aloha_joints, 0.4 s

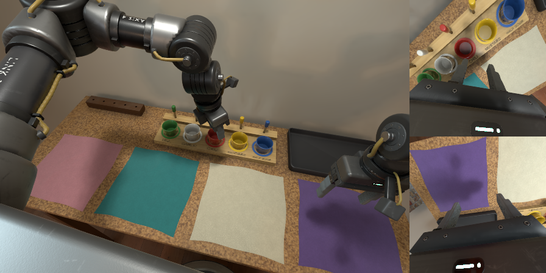R joints 119 34 -119 138 -65 8 4, 384 -234 1009, 0 0 -100, -10 99 0, 82. L joints 101 21 -102 109 -69 -2 130, 520 94 986, 17 -16 -97, -74 -67 -1, 44. Torso joints 757. Base. Head 16 51. Camera 123 21 1447, 61 17 -78, 27 -96 0
[1.759, 0.366, -1.780, 1.897, -1.210, -0.040, 2.270, 0.40, 2.074, 0.597, -2.069, 2.407, -1.138, 0.131, 0.064, 0.75, 0.757, 0.000, 0.000, 0.000, 0.275, 0.889]

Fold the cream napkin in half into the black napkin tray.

[1.757, 0.325, -1.803, 1.975, -1.220, -0.027, 2.209, 0.43, 2.032, 0.521, -2.086, 2.404, -1.102, 0.076, 0.436, 0.67, 0.756, 0.000, 0.000, 0.000, 0.275, 0.889]
